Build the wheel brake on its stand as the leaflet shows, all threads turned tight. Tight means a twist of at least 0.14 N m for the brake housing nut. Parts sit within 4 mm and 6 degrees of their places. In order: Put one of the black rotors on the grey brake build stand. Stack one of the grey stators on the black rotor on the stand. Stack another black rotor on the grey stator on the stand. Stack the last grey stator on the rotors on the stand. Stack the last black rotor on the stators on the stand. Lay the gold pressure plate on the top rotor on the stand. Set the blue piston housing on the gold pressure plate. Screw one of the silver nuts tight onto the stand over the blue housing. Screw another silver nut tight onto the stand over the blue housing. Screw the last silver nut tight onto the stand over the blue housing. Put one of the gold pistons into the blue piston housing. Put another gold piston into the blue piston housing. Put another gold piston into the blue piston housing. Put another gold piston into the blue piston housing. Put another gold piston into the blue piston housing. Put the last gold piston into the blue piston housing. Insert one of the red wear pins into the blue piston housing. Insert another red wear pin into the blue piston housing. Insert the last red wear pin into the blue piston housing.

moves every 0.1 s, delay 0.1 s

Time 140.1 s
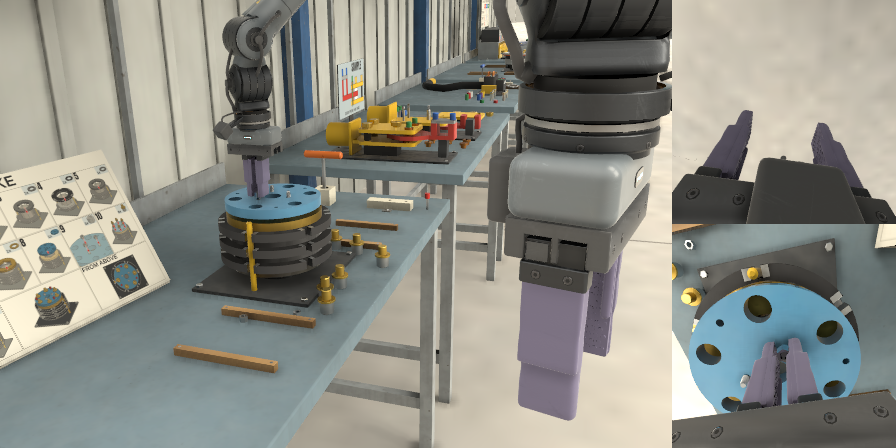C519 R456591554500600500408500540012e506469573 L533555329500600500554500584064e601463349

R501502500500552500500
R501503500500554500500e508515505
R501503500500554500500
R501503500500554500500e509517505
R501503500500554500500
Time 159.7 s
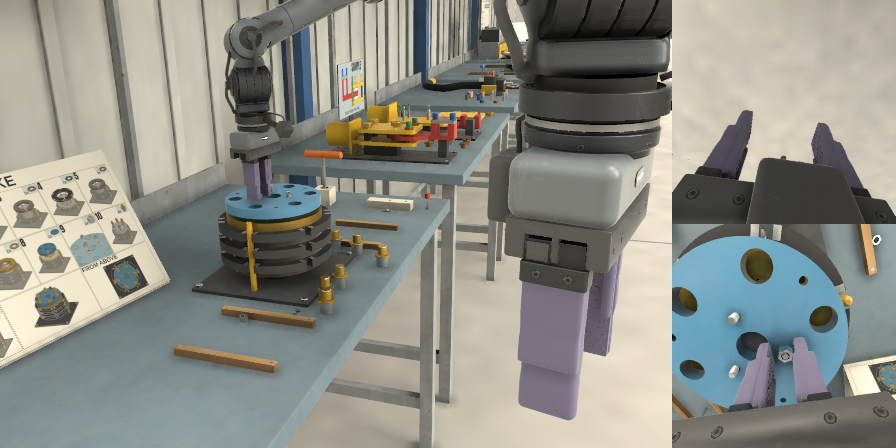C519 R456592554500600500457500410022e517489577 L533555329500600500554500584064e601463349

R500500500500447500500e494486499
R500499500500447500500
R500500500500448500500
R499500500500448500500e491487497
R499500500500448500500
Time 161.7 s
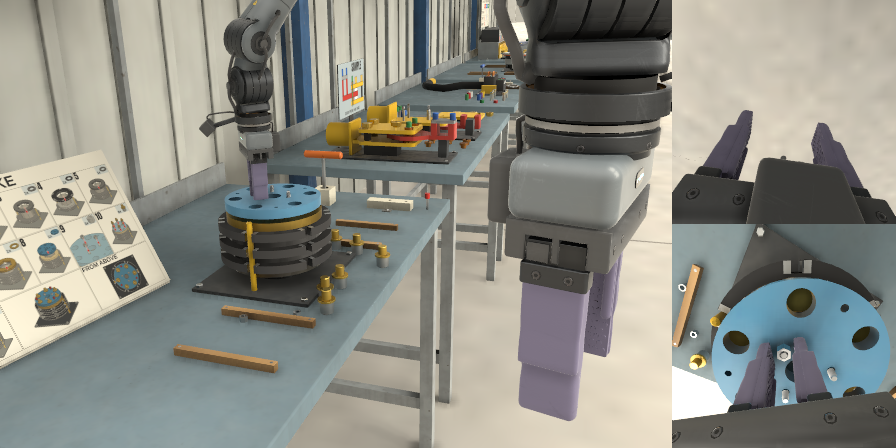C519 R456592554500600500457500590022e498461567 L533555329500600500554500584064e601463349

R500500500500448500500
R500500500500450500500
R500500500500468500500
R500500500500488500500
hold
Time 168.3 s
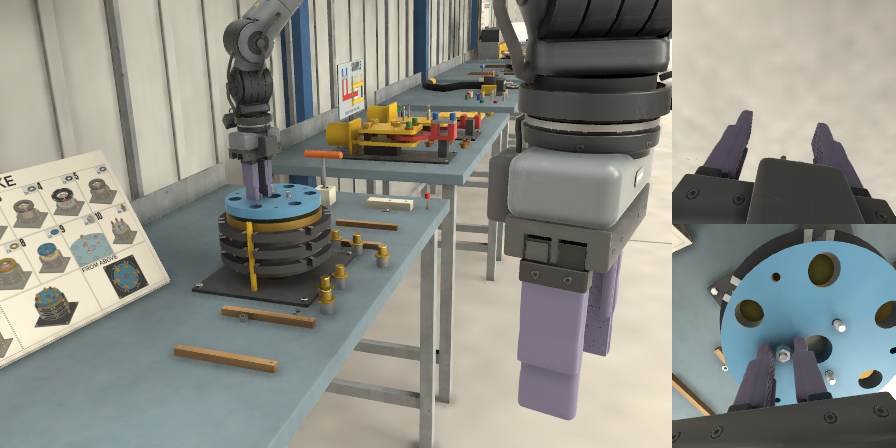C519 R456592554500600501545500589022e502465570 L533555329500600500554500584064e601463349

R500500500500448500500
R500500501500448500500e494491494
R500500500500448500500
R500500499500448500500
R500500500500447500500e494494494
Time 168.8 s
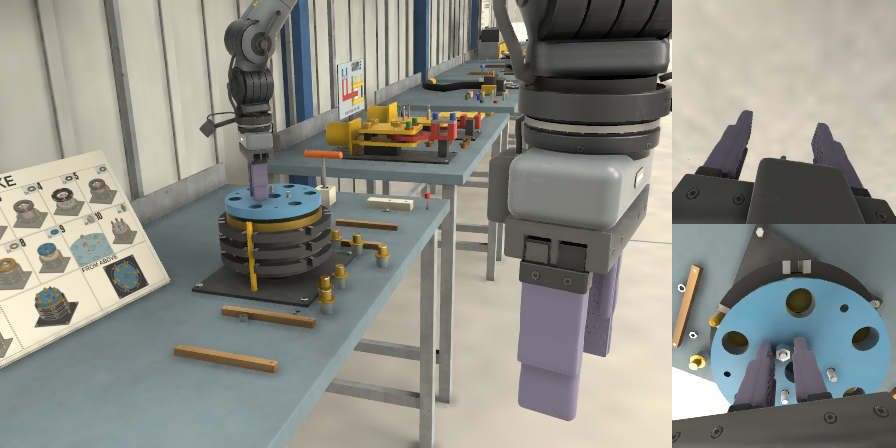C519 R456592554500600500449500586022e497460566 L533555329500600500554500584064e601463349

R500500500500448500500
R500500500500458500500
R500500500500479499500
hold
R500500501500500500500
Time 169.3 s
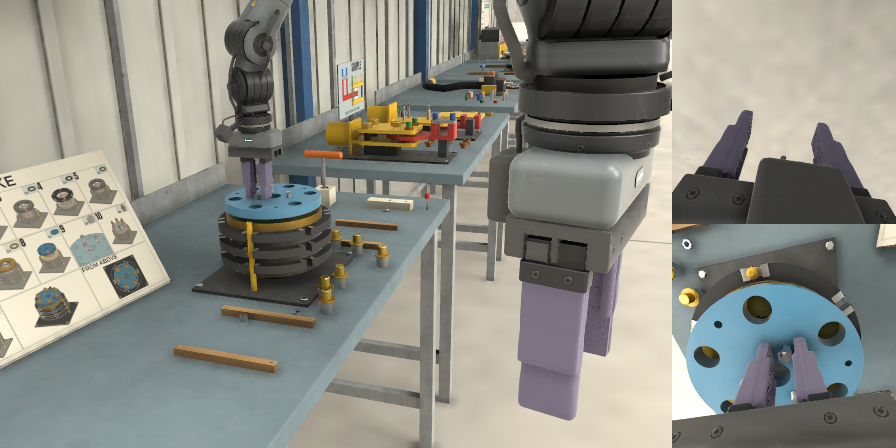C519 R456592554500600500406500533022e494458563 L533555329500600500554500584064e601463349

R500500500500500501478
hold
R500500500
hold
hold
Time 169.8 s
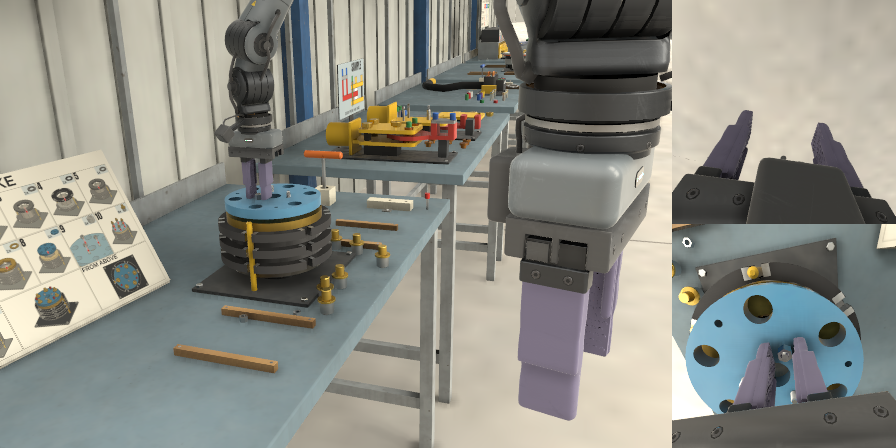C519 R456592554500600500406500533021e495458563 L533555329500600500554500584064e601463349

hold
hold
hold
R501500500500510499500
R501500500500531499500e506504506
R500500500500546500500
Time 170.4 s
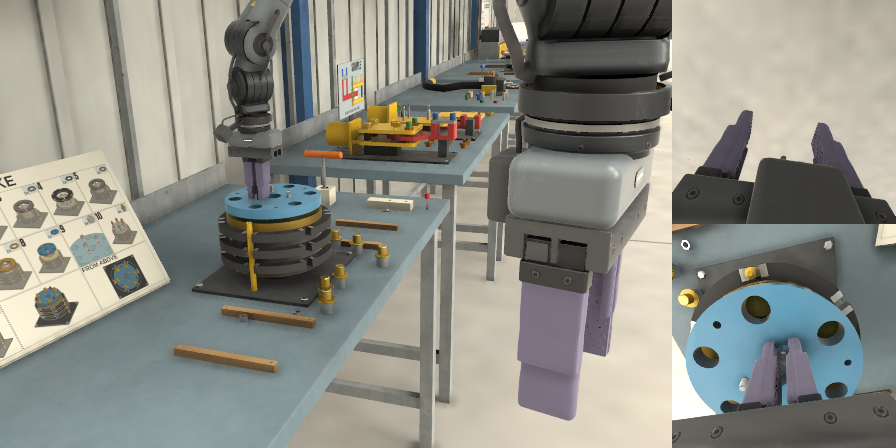C519 R456592554500600500411500545012e496459565 L533555329500600500554500584064e601463349

R500500500500551500500
R500500500500552500500e508508508
R500500500500552500500
R500500500500552500500
R500500500500552500500e509509508
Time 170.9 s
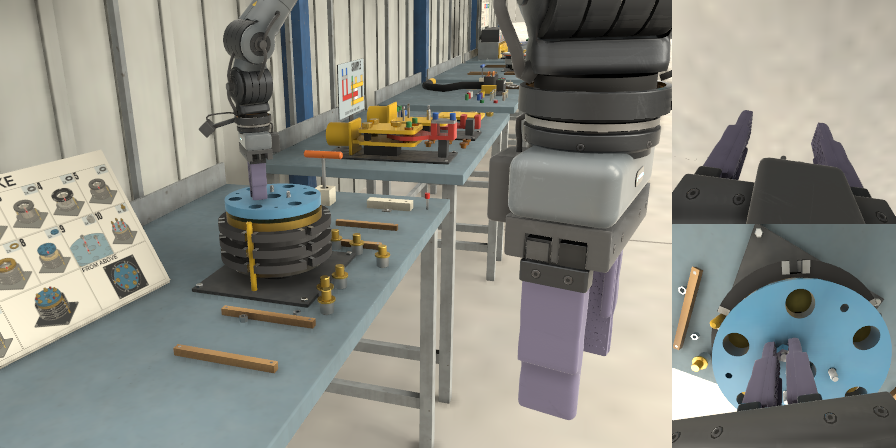C519 R456592554500600500479500598012e499462568 L533555329500600500554500584064e601463349

R500500500500552500500
R500500500500552501500
R500500501500552501500e509511507
R501500501500552500500
R501500501500552500500
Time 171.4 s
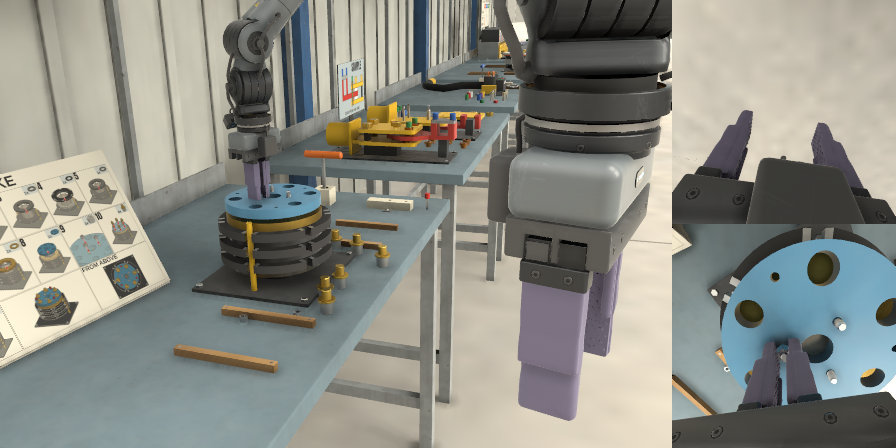C519 R456592554500600500571500570012e503467571 L533555329500600500554500584064e601463349

R501500501500552500500e509512506
R501500501500552500500
R501500501500552500500e511513507
R501500501500552500500
R501500501500552500500
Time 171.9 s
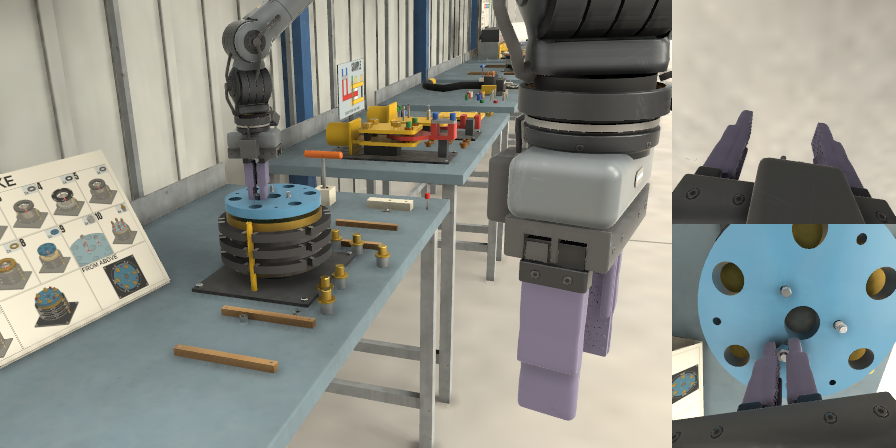C519 R456592554500600500598500478012e508474574 L533555329500600500554500584064e601463349

R501500501500552500500e510513504
R501500501500552500500
R501500501500552500500e510516504
R501500501500552500500
R501500500500552500500
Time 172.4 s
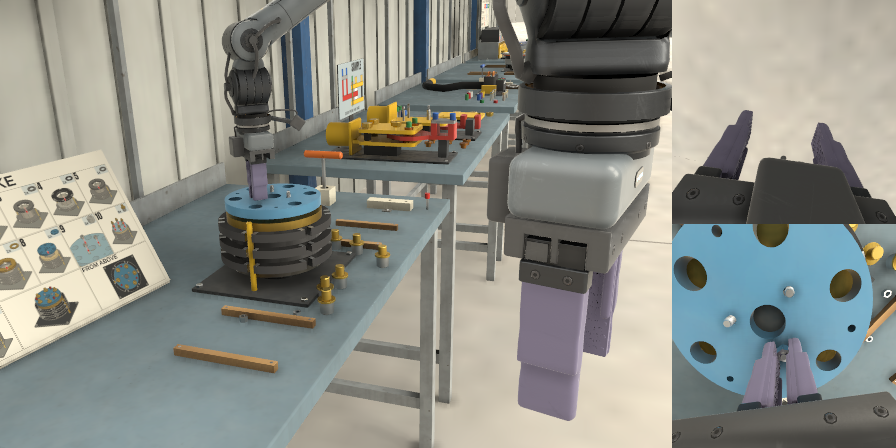C519 R455592554500600500524500403012e514484576 L533555329500600500554500584064e601463349

R501500500500552500500e509515502
R502500500500543500500
R501500500500523500500
hold
R500500501500502500500
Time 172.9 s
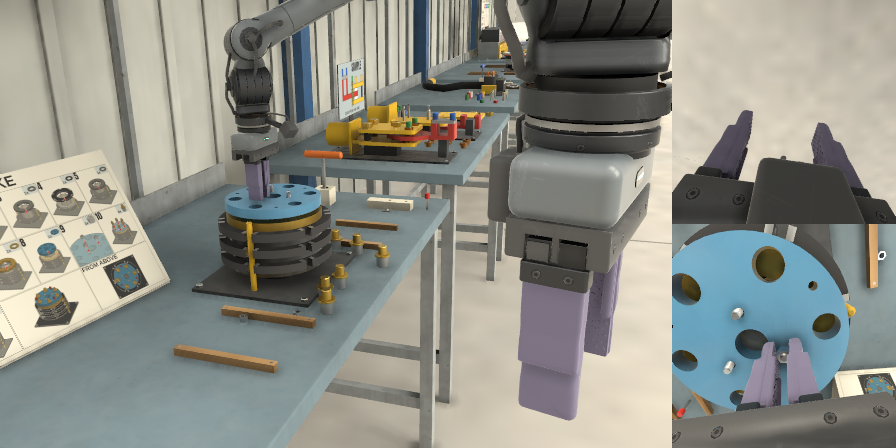C519 R456592554500600500459500409013e516488577 L533555329500600500554500584064e601463349

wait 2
R500500501500502500510
hold
R500500501500501500500
hold
R500499499500500500519
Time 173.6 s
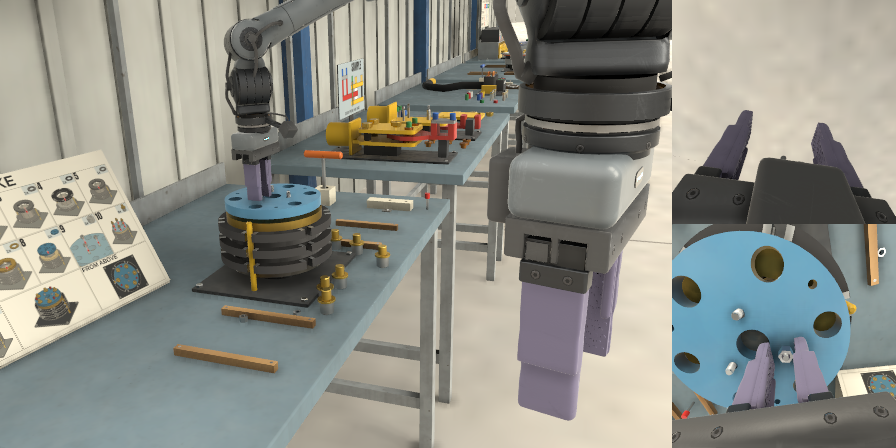C519 R456592554500600500457500410023e517488577 L533555329500600500554500584064e601463349

R499492496500498500500
R499484492500495500500
R499485484500490500500e497498499
R499491476500485500500
R499496472500482500500
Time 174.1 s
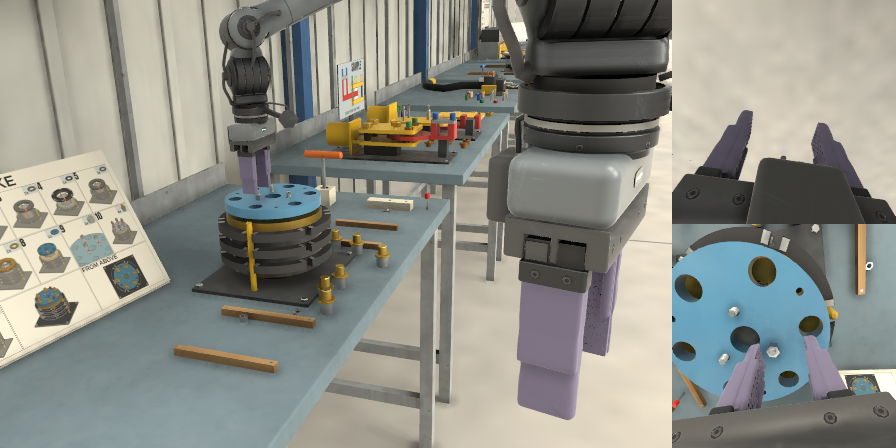C519 R455586547500600500471500404042e515487576 L533555329500600500554500584064e601463349

R499498472500481500500
R499499472500481500500
R499501472500481500500
R499504473500482500500
R499507475500482500500e484502491
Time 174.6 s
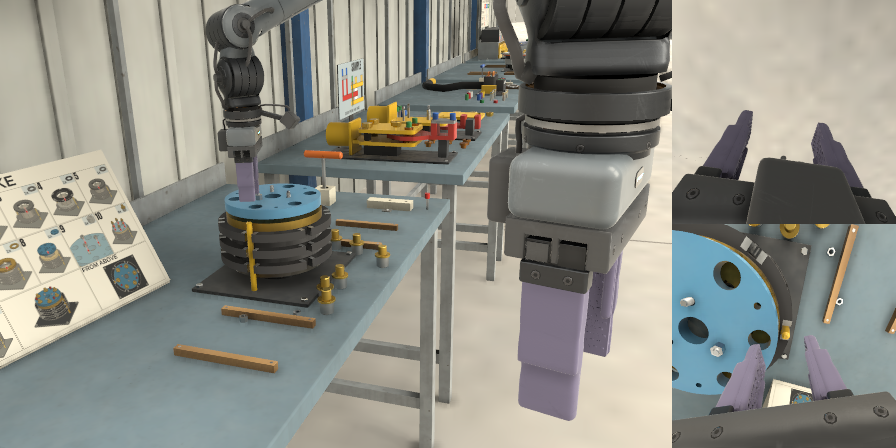C519 R454586533500600500504500400042e508485574 L533555329500600500554500584064e601463349

R499511479500482500500
R499515481500482500500
R499518482500481500500
R499520483500481500500
R500522485500482500500
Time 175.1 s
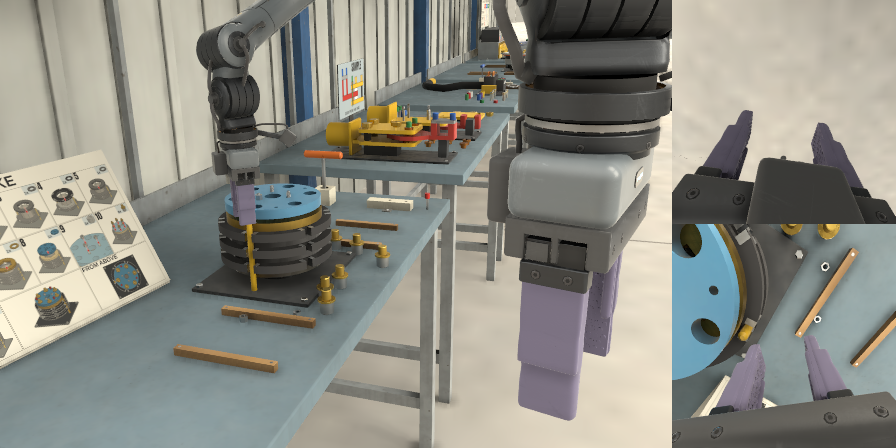C519 R453595521500600501542501409042e494485566 L533555329500600500554500584064e601463349

R500523486500482500500e474490479
R499524486500482500500e471489474
R499525486500482500500e472494472
R500524486499482500500e475500472
R500524486499481500500
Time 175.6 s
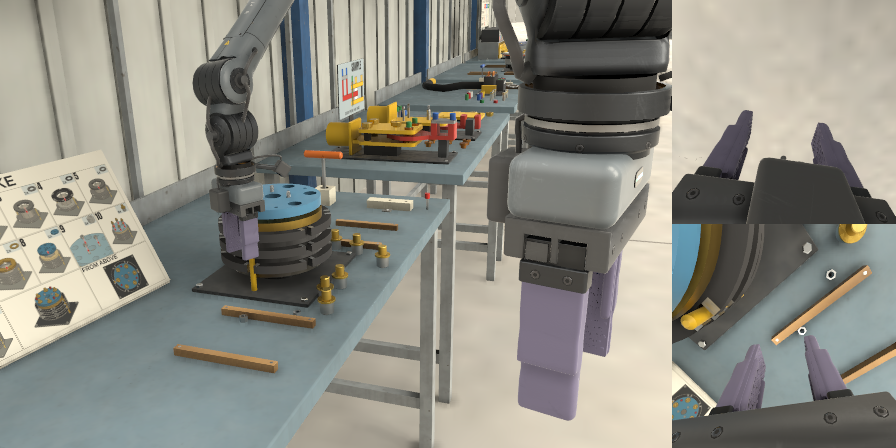C519 R453608514500600501569500427042e482481555 L533555329500600500554500584064e601463349

R499524486500481500500
R499524486500482500500
R500525486500482500500e488514475
R500524487500483500500
R500520490500486500500
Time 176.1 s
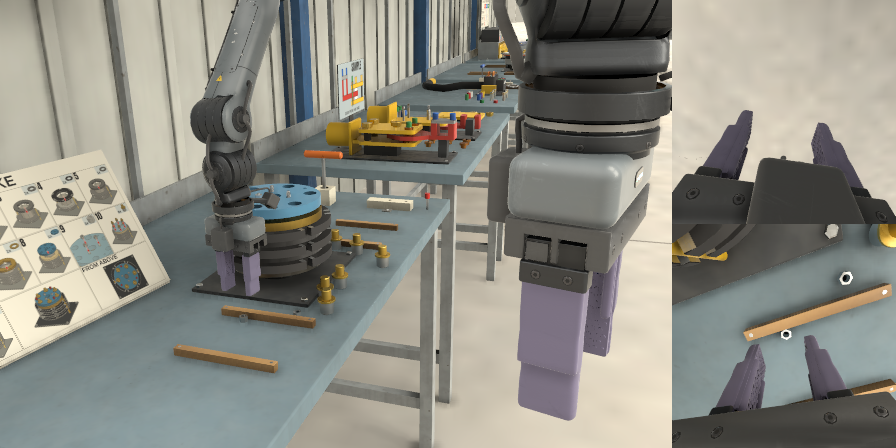C519 R452622506500600500590500456042e471486540 L533555329500600500554500584064e601463349

R499513491500489501500
R499507496500494500500
R500502499
hold
hold
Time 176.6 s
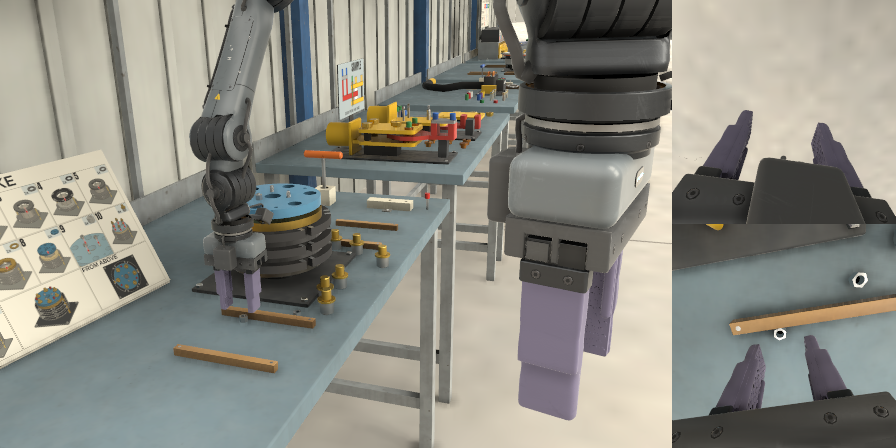C519 R452627503500600500595500469042e468491534 L533555329500600500554500584064e601463349

R499508501500502501481
R499516503500503501500
R500517502
R499513501
R499507500
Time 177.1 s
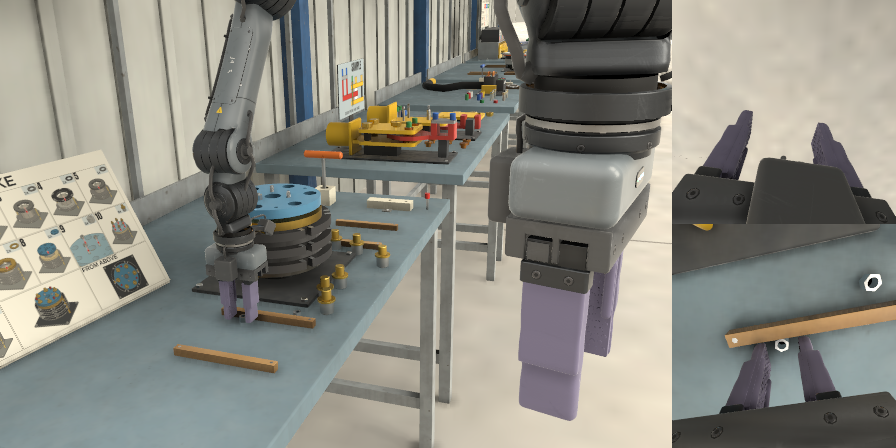C519 R452634504500600500594500466023e467495530 L533555329500600500554500584064e601463349

Re502503503
R500500500
R501500501500500500485
R500500500
hold
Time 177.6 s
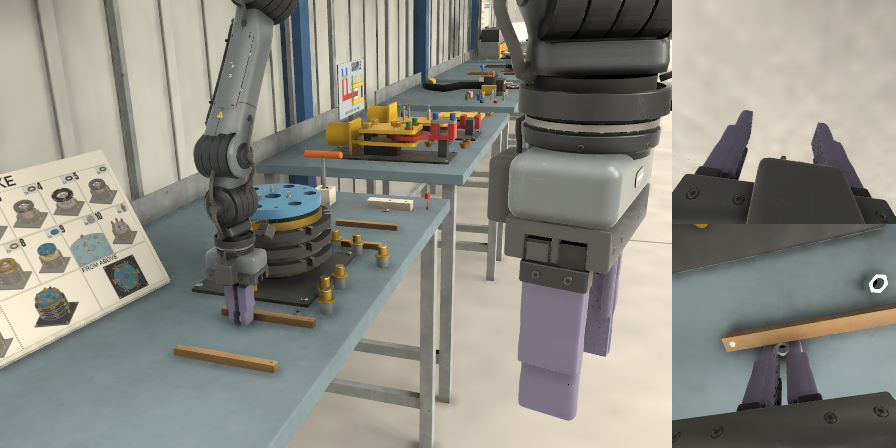C519 R452634504500600500594500466012e468496531 L533555329500600500554500584064e601463349

hold
R500500500500500500496
hold
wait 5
R500488501500499500500
R501475504500496500500
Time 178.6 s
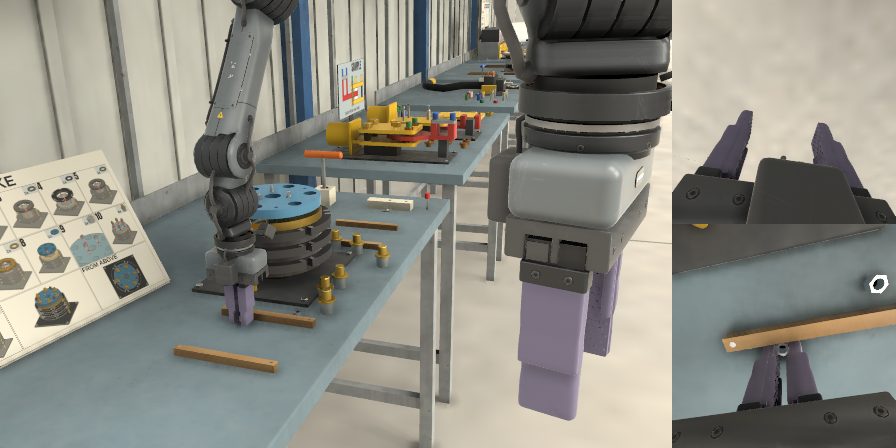C519 R452632504500600500594500467012e468494532 L533555329500600500554500584064e601463349

R503467512500491500500
R506464518500486499500
R507460521500483499500
R508458521500482500500
R508457522500482500500
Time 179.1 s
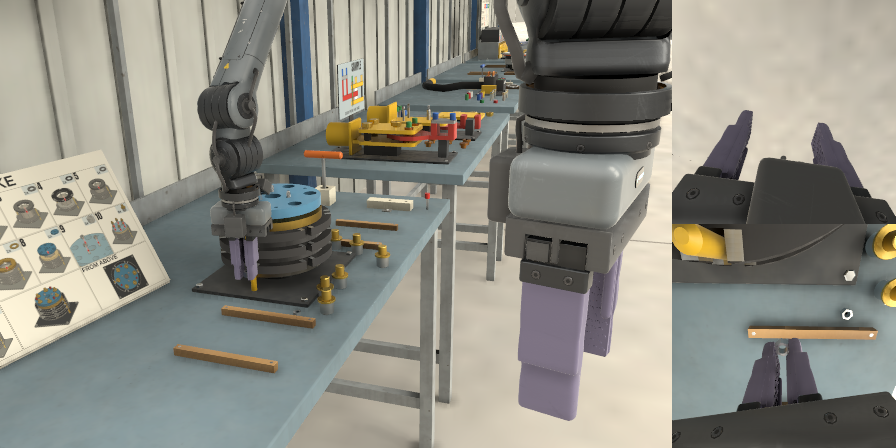C519 R455613512500600500599500489012e475483546 L533555329500600500554500584064e601463349

R508458523500482499500e530477535
R508459524500482499500
R509462525500481500500
R510468529500481500500
R511475533500482500500
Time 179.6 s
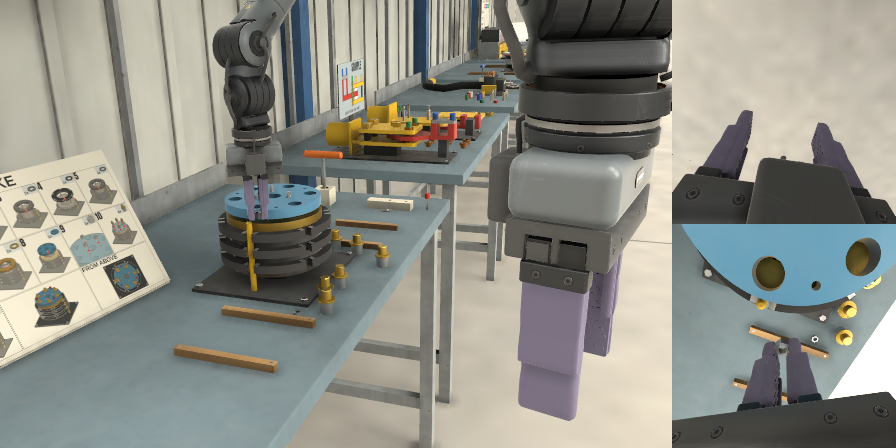C519 R461589527499600500596501528012e496467566 L533555329500600500554500584064e601463349

R513484538500482500500e530480516
R514491541500482499500e527483513
R515496542500482499500e523484509
R513499541500484500500e519485506
R511500533500487500500e514489504
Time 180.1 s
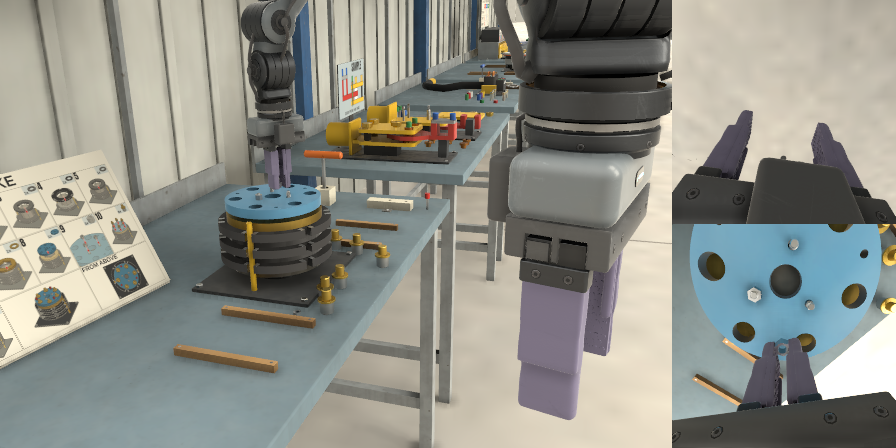C519 R468584547500600500583500556012e508458572 L533555329500600500554500584064e601463349

R508500522500489500500
R504501512501484501500
R502501505501477500500
R501501501500474500500
R500501501500473500500e496496497
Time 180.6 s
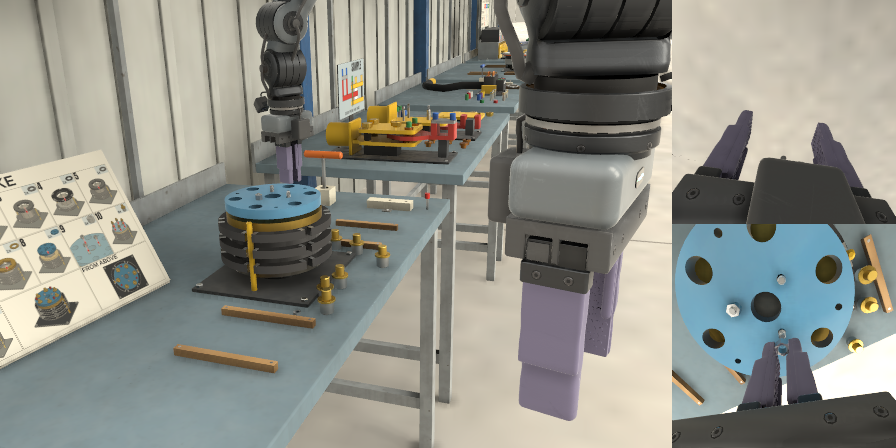C519 R472585556500600500559500581012e511453572 L533555329500600500554500584064e601463349

R501501501500473500500
R501501501500473500500
R500501502500473500500
R500501502500473500500
R500501502500473500500e497498497
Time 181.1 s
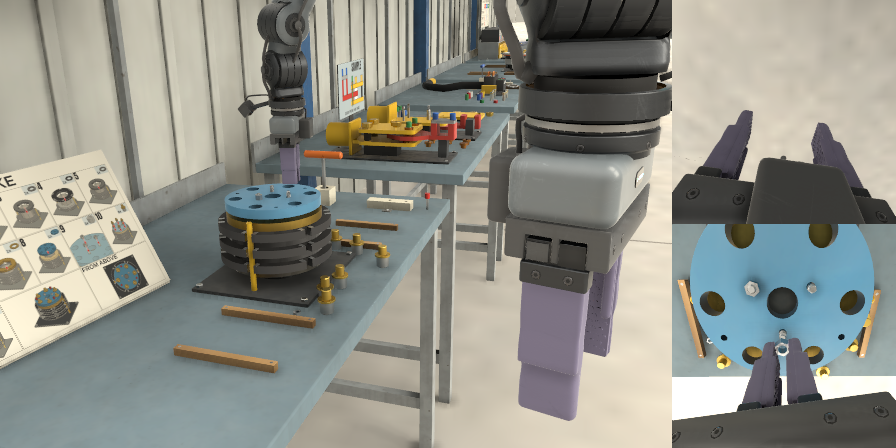C519 R472585557500600500505500600012e507450569 L533555329500600500554500584064e601463349

R500501501500474500500
R499501501500474500500
R499501502500473500500
R499501502500473500500
R500501502500473500500
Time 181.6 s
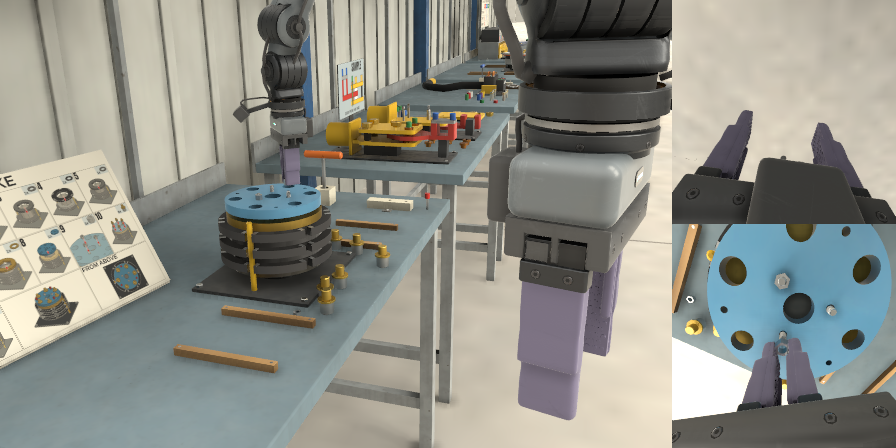C519 R472586557500600500460500592012e505449567 L533555329500600500554500584064e601463349

R499501501500473500500e496498497
R498501501500473500500
R499501501500473500500
R499501501500473500500
R498500501500473500500
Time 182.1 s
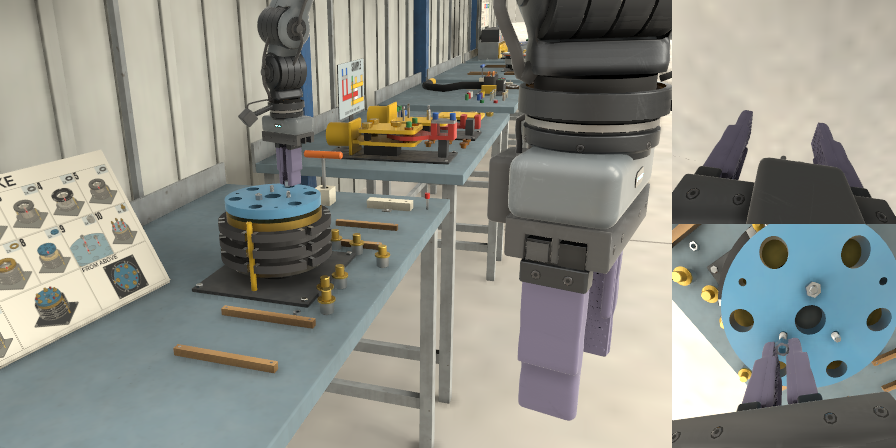C519 R471587558500600500419500559012e502447565 L533555329500600500554500584064e601463349

R498500501500474500500e496499497
R498501501500474500500
R499501501500475500500
R499501500500485500500
R500500500500495500500
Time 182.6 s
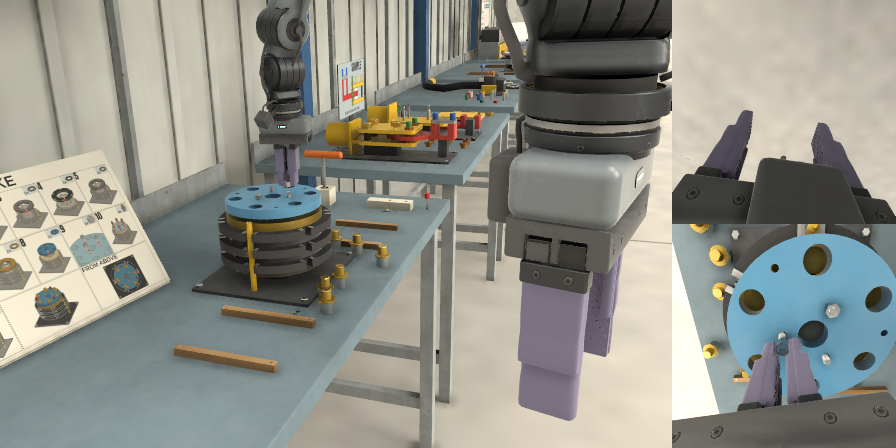C519 R470587559500600500401500515012e498446562 L533555329500600500554500584064e601463349

hold
hold
R500504500
R501508500
R501508500
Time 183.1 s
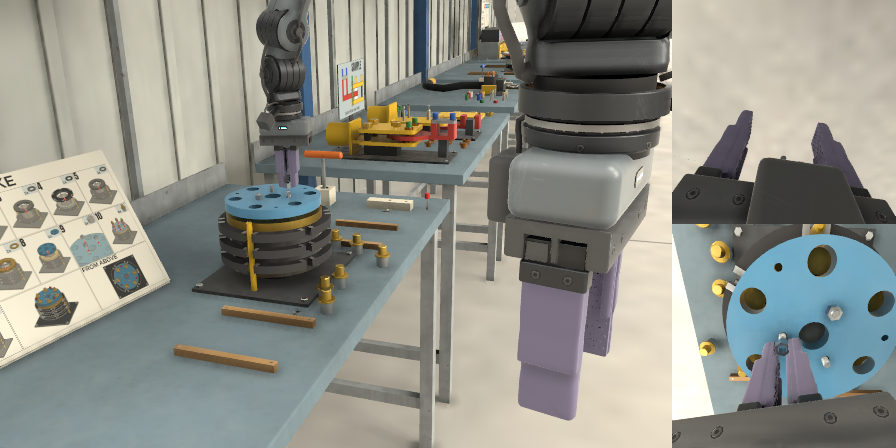C519 R470588559500600500401500513012e498447562 L533555329500600500554500584064e601463349

R500506501
R500504501
hold
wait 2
R500502500
R500505500500502499500
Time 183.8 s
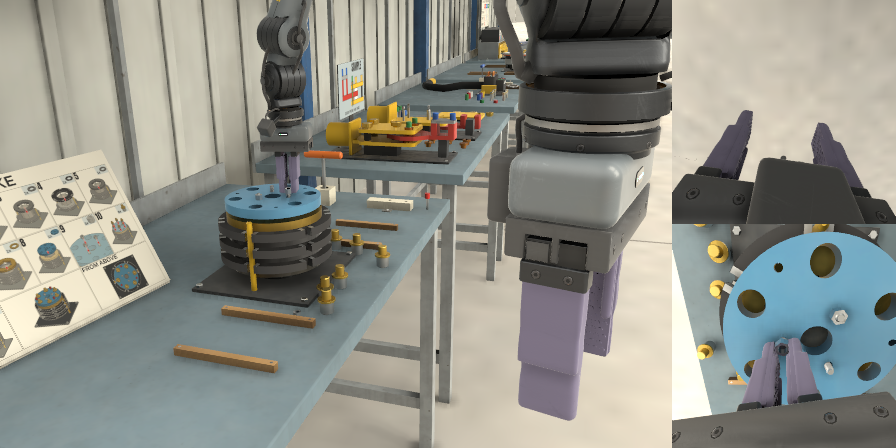C519 R471590559500600500401500513012e496449562 L533555329500600500554500584064e601463349

R501504500500513499500
R502502500501526500500e506504506
R503502500501532500500
R502502500500532500500
R502502500500532500500
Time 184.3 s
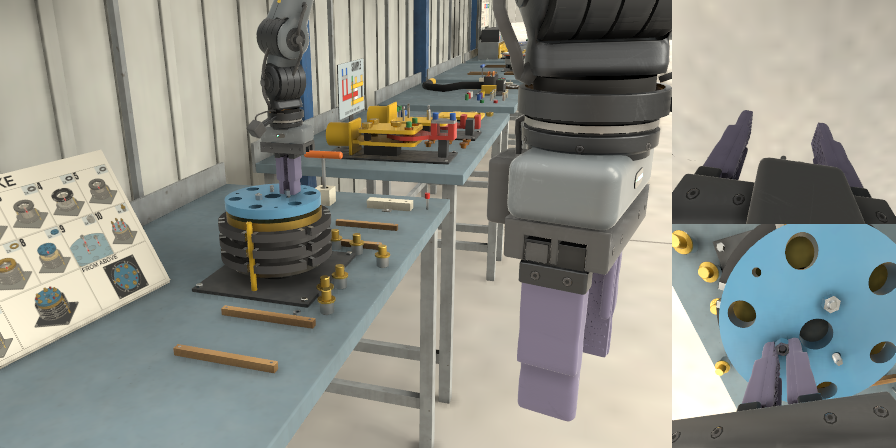C519 R471591558500600500410500544012e498451563 L533555329500600500554500584064e601463349

R502502499500533500500
R502502499500533500500e507506507
R502502499500533500500
R501502499500532500500
R501502499501532500500
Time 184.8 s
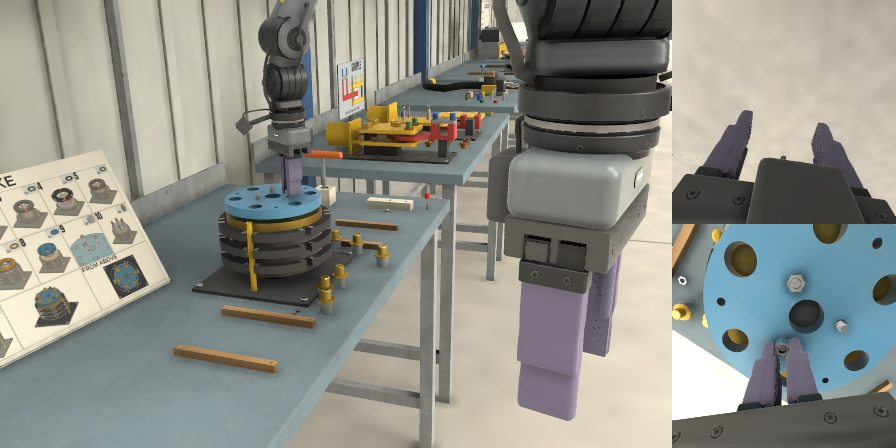C519 R472591558500600500452500588012e501452566 L533555329500600500554500584064e601463349

R501502499501533500500e507506507
R501502499500533500500
R500502499500533500500
R500502499500533500500
R500502499500532500500e507506506
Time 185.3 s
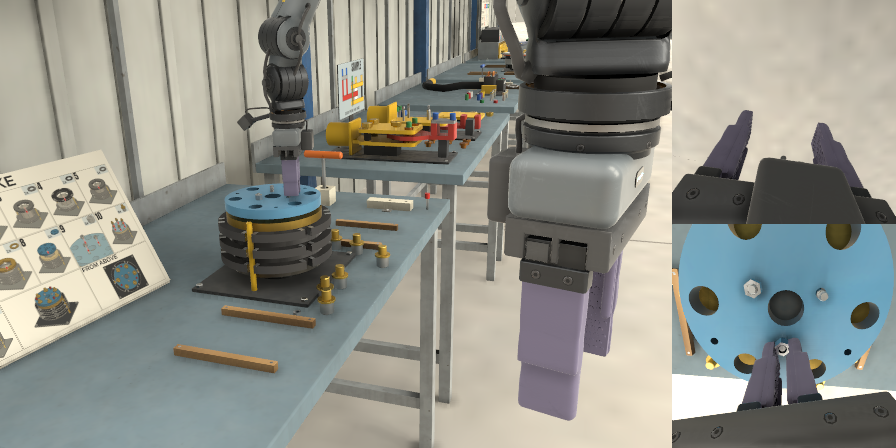C519 R472591556500600500518500598012e505455570 L533555329500600500554500584064e601463349

R500502499500532500500
R499502499500533500500
R499502499500533500500
R499502500500533500500e507509506
R499502500500533500500
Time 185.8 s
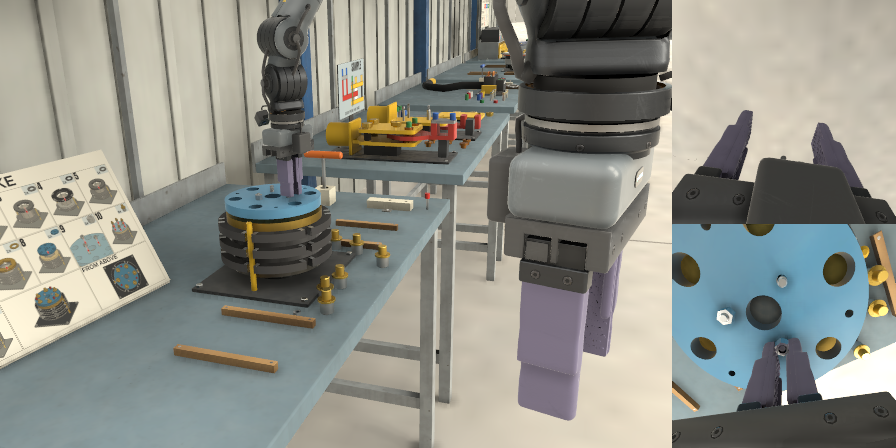C519 R472591555500600500567500574012e508458572 L533555329500600500554500584064e601463349

R499502500500532500500
R499502500500532500500
R499502501500533500500e506511505
R499502501500533500500
R499502501500533500500
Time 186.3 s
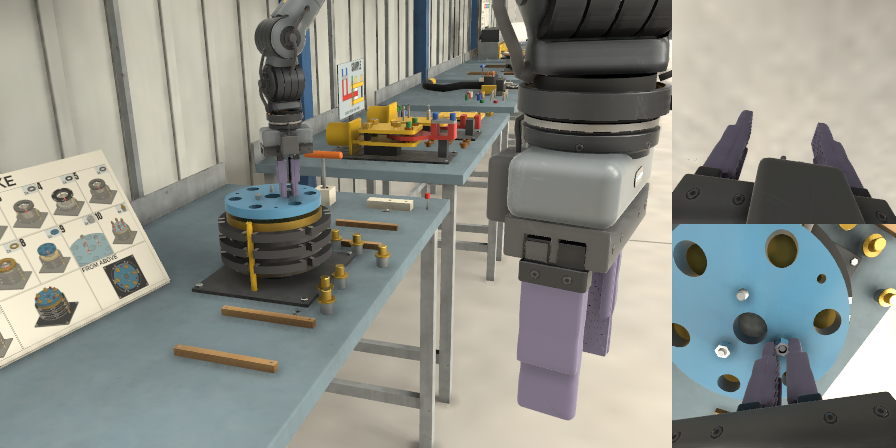C519 R470591555500600500599500515012e513463575 L533555329500600500554500584064e601463349

R499502501500533500500
R499502502500533500500e506510504
R499502502500532500500
R499502502500532500500
R499502502500533500500e505511503
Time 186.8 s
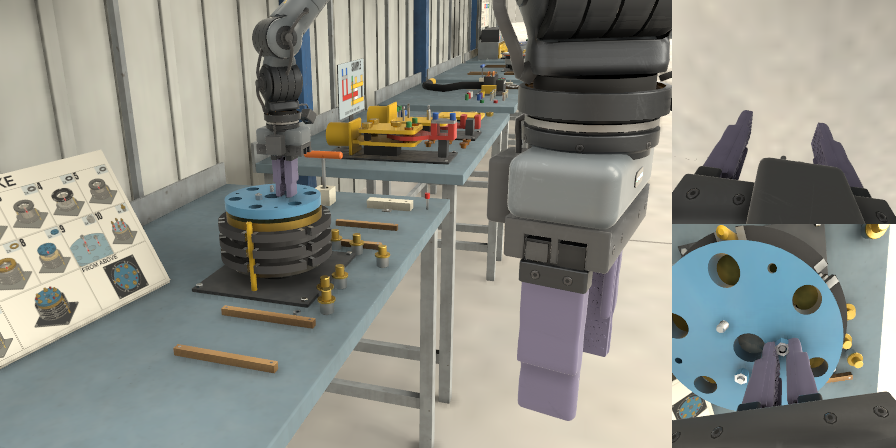C519 R469591555500600500592500461012e515466576 L533555329500600500554500584064e601463349

R499502503500533500500
R500502503500532500500
R500502503500533500500e506510503
R500502503500533500500
R500502503500532500500e507511503
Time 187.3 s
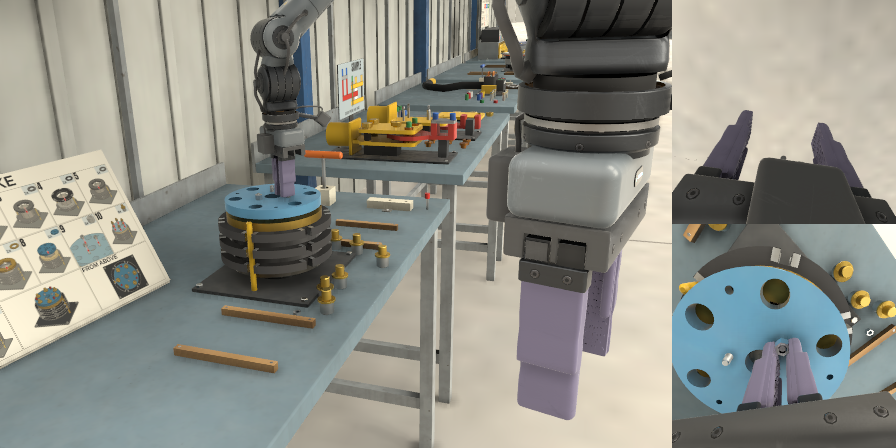C519 R468591556500600500546500411012e519472578 L533555329500600500554500584064e601463349

R501502503500532500500
R501502503500533500500
R501502503500533500500e507512502
R502502503500533500500
R502502503500532500500
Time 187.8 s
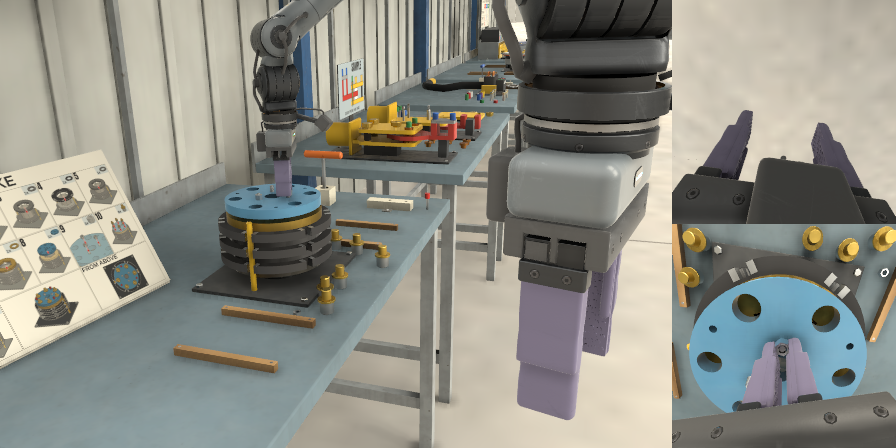C519 R468591557500600500493500400012e522476579 L533555329500600500554500584064e601463349

R502502503500532499500
R502502503500533500500e509513502
R503502503500533500500
R503502502500530500500
R502502502500519500500
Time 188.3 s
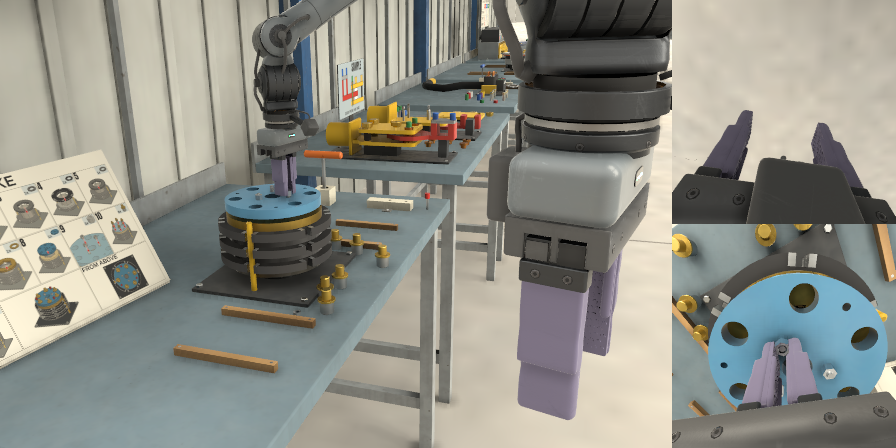C519 R469591558500600500432500427012e527483580 L533555329500600500554500584064e601463349

hold
hold
R500500500
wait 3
R500500500500500500510
hold
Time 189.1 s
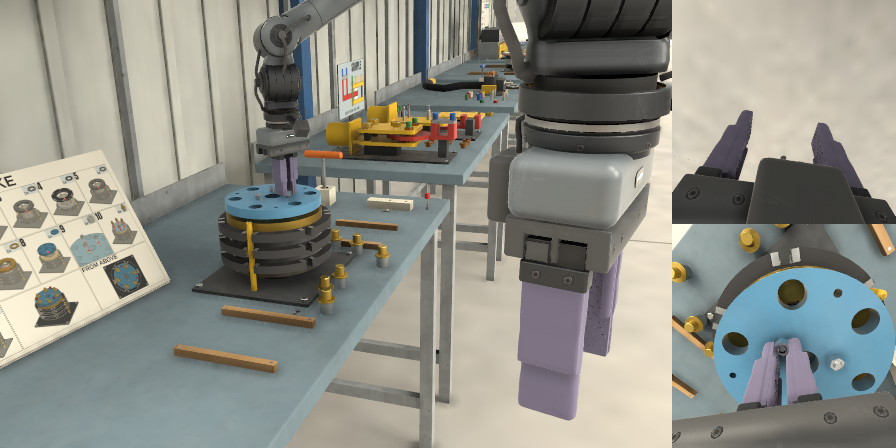C519 R469591558500600500424500435012e528483580 L533555329500600500554500584064e601463349

hold
hold
R500500500500498500500
R501501500500482500500
R501501500500461500500
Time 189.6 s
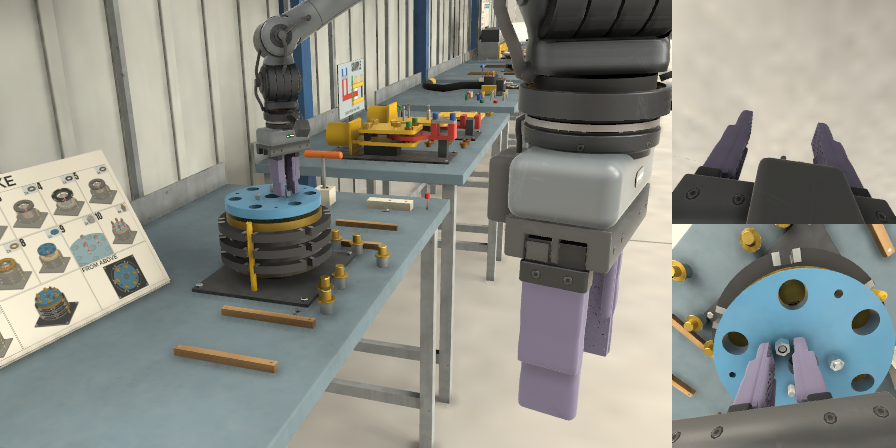C519 R469592558500600500433500426022e527482580 L533555329500600500554500584064e601463349

R501500500500451500500e490485498
R501500499500448500500
R502500500501448500500e490484497
R502500501501448500500
R502500502500448499500e490486496
